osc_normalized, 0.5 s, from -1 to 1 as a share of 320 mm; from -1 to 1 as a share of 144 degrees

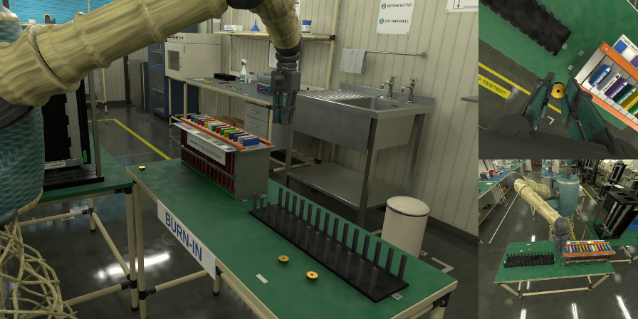R 830 -315 291, 0 -1 -100, -15 99 -1, 21. Base. Camera -84 -1080 538, 65 69 -32, 73 -68 4

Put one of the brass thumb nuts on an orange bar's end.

[0.009, 0.140, -0.041, 0.001, -0.001, 0.028, 0.97, 0.000, 0.000, 0.000]
